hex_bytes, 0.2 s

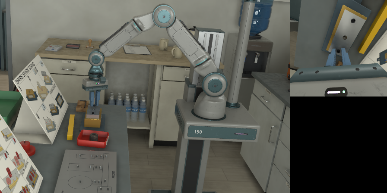R -185 650 1649, -1 100 0, -84 -1 -54, 16. Base. Camera 734, 3 34 94, 100 -9 0

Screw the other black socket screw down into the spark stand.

7FE8018087FE806402DB9800800800
